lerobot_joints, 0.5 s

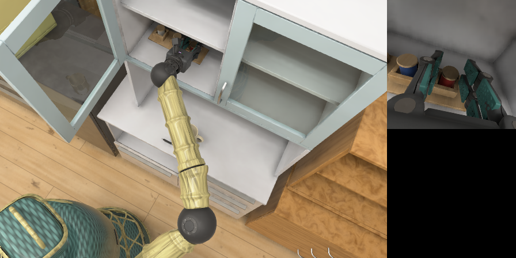R joints 121 -13 95 75 63 52 64, 677 559 505, 66 66 -36, 71 -71 1, 40. Torso joints 468. Camera 414 -135 1490, 15 34 -93, 95 -30 5
{"j1.pos": 121.4, "j2.pos": -12.8, "j3.pos": 94.7, "j4.pos": 74.7, "j5.pos": 62.6, "j6.pos": 51.5, "j7.pos": 64.1, "grip.pos": 36, "t1.pos": 468.1}

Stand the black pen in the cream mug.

{"j1.pos": 124.9, "j2.pos": -4.2, "j3.pos": 96.9, "j4.pos": 91.8, "j5.pos": 61.8, "j6.pos": 57.6, "j7.pos": 72.4, "grip.pos": 36, "t1.pos": 468.2}
